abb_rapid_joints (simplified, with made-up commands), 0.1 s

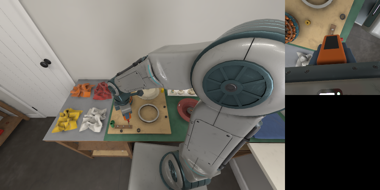R joints -17 7 37 127 -6 48 118, 284 281 203, 0 0 -100, -87 -49 0, 42. Torso joints 530. Base. Camera 0 158 717, 64 7 -77, 10 -99 0
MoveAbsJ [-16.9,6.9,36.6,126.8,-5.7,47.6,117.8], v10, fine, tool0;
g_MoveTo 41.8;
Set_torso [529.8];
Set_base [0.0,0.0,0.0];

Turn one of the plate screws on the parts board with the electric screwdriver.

MoveAbsJ [-17.1,7.2,36.5,127.1,-6.0,47.1,118.1], v20, fine, tool0;
g_MoveTo 31.8;
